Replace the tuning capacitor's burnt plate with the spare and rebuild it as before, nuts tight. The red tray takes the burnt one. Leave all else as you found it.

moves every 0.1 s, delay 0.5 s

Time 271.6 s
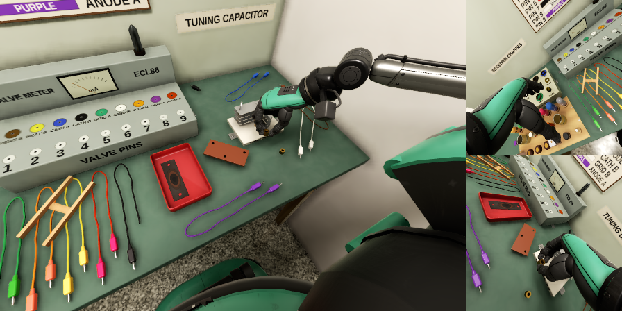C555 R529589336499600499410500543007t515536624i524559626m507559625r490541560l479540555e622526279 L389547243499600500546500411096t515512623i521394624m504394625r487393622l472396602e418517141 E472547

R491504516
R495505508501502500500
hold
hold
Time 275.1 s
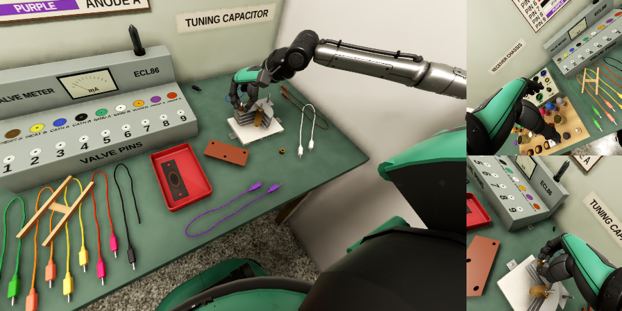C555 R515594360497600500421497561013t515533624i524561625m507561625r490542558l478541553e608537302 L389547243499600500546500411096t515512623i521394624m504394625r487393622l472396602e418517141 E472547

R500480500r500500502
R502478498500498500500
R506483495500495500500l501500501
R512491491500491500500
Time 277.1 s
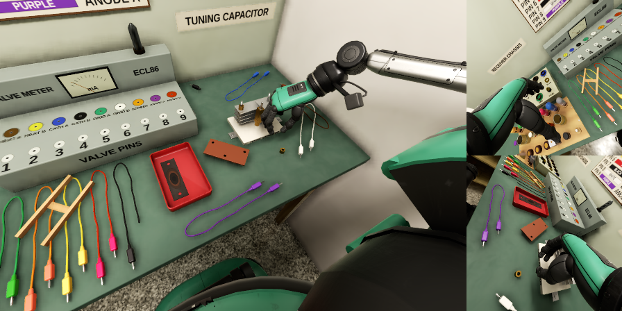C555 R540597340498600499400498496018t515530624i524563625m507563625r490540566l479539560e620529284 L389547243499600500546500411096t515512623i521394624m504394625r487393622l472396602e418517141 E472547

hold
hold
R500500500
hold
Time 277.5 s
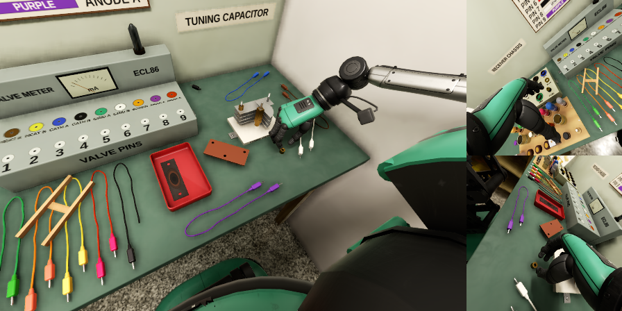C555 R547604336499600499402499480018t515530624i524563625m507563625r490540566l479539560e620529283 L389547243499600500546500411096t515512623i521394624m504394625r487393622l472396602e418517141 E472547

R500501500
R500503500
R500506500
R500509500
R499511500t500503500i500498500m500497500
R499509500t500505500i500496500m500495500
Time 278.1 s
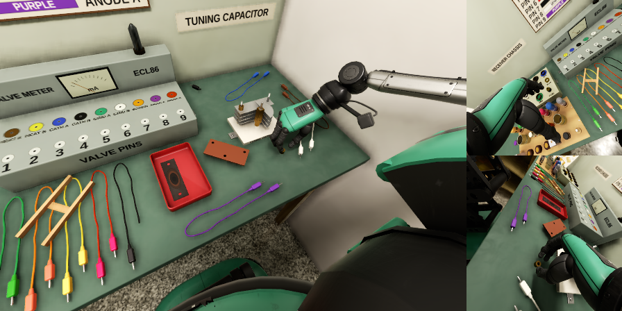C555 R547606335499600499402499479018t515530624i524563625m507563625r490540566l479539560e620529283 L389547243499600500546500411096t515512623i521394624m504394625r487393622l472396602e418517141 E472547

R500506500500499500500t500505500i500496500m500495500
Rt500505500i500495500m500495500
Rt500505500i500495500m500495500
Rt500500499i500495500m499500500
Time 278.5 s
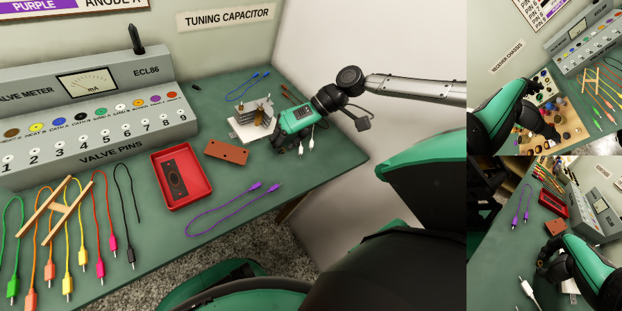C555 R547609335499600499402499478018t515530624i524563625m507563625r490540566l479539560e620529284 L389547243499600500546500411096t515512623i521394624m504394625r487393622l472396602e418517141 E472547

Rt500504499i499499500m500498499
Rt501508497i499498499m500497498r500500497l500500498
Rt501508498i499499499
Rt501506499r500500497l500500497
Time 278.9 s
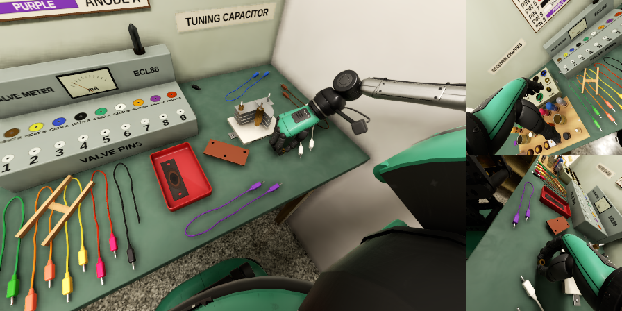C555 R547611335499600499403499478008t515535625i524558625m507558626r490540566l479539560e619530285 L389547243499600500546500411096t515512623i521394624m504394625r487393622l472396602e418517141 E472547

Ri499497499r500500497
Rl501501498
Rr500501498l501501498
Rr500501498
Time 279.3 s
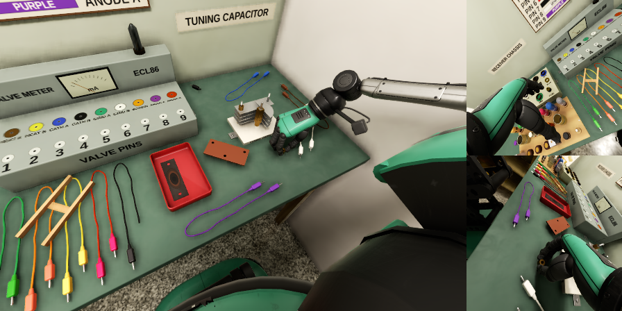C555 R547611335499600499403499478006t515535624i524557626m507557625r490540565l479539559e619530285 L389547243499600500546500411096t515512623i521394624m504394625r487393622l472396602e418517141 E472547

Rl500500499
Rt501506498l500500499
hold
Rr500501499
R500495500
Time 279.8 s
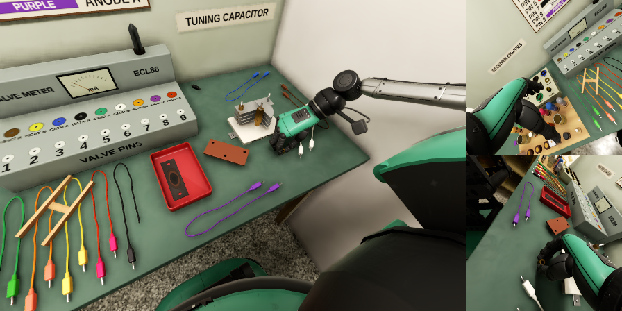C555 R547611335499600499403499478006t515536625i524558626m507557625r490541561l479540555e619530285 L389547243499600500546500411096t515512623i521394624m504394625r487393622l472396602e418517141 E472547

R500489501
R499479504500502500500t500507498l500500499
R497471508500504500500r500500499
R494463518500509500500i499496499
R491460528500514500500m499496499
